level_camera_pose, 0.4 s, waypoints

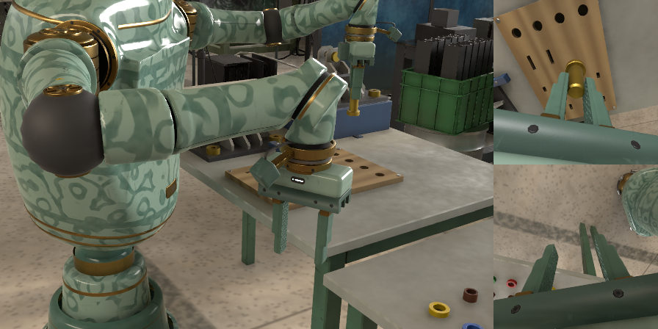R 81 392 735, -1 100 1, -88 -1 47, 48. L 257 339 1394, -1 100 -1, 4 0 -100, 19. Base. Camera 1376, 1 35 94, 100 -2 0
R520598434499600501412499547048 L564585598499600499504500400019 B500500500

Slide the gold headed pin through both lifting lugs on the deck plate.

L564585598499600499504500400000 B488526543
